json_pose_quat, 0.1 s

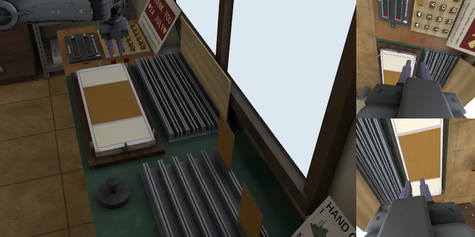R 515 -165 247, 0 0 -100, -100 0 0, 24. L 565 126 247, 1 0 -100, 100 0 1, 25. Base. Camera 321 -1482 1021, 24 73 -64, 95 -31 0
{"right": {"position": [0.515, -0.165, 0.247], "rotation": [0.001, -0.707, 0.707, 0.000], "gripper": 0.024}, "left": {"position": [0.565, 0.126, 0.247], "rotation": [0.002, 0.706, 0.708, 0.002], "gripper": 0.025}, "base": [0.000, 0.000, 0.000]}

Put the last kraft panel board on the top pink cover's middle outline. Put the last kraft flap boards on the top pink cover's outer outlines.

{"right": {"position": [0.515, -0.165, 0.246], "rotation": [0.002, -0.707, 0.707, 0.000]}, "base": [0.001, -0.003, 0.000]}
